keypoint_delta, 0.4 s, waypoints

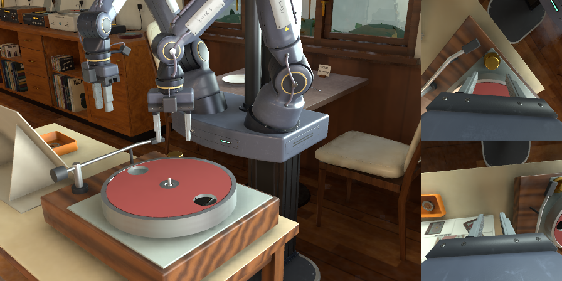R -312 374 1210, 0 100 0, 74 0 -67, 36. L -107 415 1064, 0 100 0, 100 0 0, 64. Base. Camera 593, -1 37 93, 100 3 0

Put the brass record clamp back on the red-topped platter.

R500500499500500501500500501 L494518516500500505500499497 B500500500
